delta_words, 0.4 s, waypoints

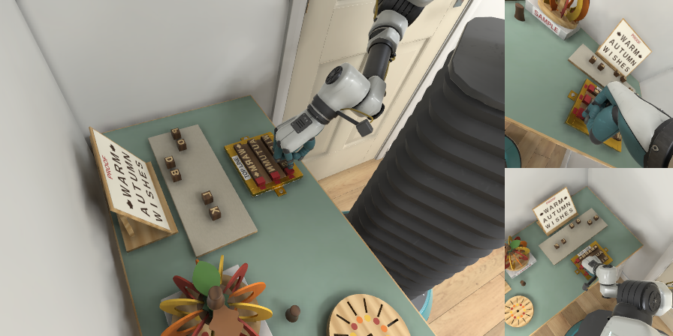R 133 556 466, -1 100 0, -89 -1 -45, 0, tips 21 43 81, 18 44 123, 6 44 74, -10 40 66, -22 39 60. Base. Camera 597, 6 78 63, 100 -8 0

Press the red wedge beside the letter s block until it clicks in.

R right 1 down 15 away 2 tipaway 0t500501500i499504501m500500500r500500500l500500500 B500500500
